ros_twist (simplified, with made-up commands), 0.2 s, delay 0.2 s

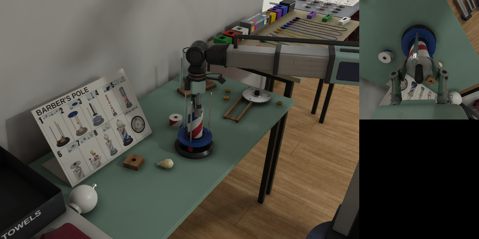R 290 -692 183, 0 1 -100, 70 72 1, 57. Base. Camera 1225 -81 893, -67 -49 -56, -59 80 0

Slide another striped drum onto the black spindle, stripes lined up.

twist: {linear: {x: 0.000, y: 0.000, z: 0.000}, angular: {x: 0.00, y: 0.00, z: 0.00}}
gripper: {position: 0.078}
cmd_vel: {linear: {x: 0.000, y: 0.000}, angular: {z: 0.00}}
